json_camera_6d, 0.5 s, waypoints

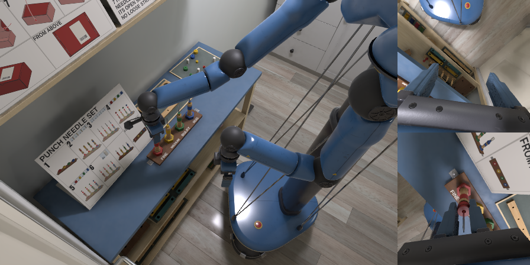R -178 20 1186, -2 55 83, -53 -71 45, 24. L 95 141 1060, -3 55 84, -1 84 -55, 94. Base. Camera 1143, 3 -55 -84
{"right": {"position": [-0.178, 0.020, 1.186], "rotation": [-0.846, 0.434, -0.311, -0.533, -0.713, 0.455], "gripper": 0.024}, "left": {"position": [0.095, 0.141, 1.060], "rotation": [1.000, 0.021, 0.020, -0.006, 0.835, -0.550], "gripper": 0.094}, "base": [0.000, 0.000, 0.000]}

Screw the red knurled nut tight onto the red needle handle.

{"right": {"position": [-0.177, 0.020, 1.187], "rotation": [-0.565, 0.683, -0.463, -0.825, -0.483, 0.294], "gripper": 0.039}, "left": {"position": [0.094, 0.140, 1.060], "rotation": [1.000, 0.021, 0.020, -0.006, 0.835, -0.550], "gripper": 0.094}, "base": [0.000, 0.000, 0.000]}
